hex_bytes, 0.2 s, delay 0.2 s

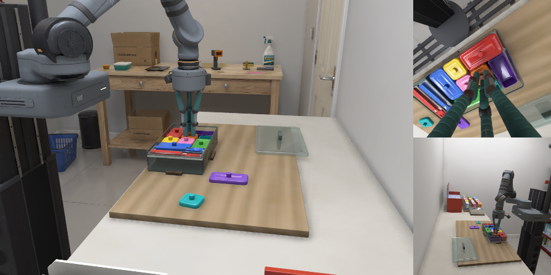R -55 336 1035, 0 100 0, -1 0 100, 12. Base. Camera 409, 0 33 95, 100 0 0

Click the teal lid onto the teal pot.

7FE7F87F2800800800CAB800800800
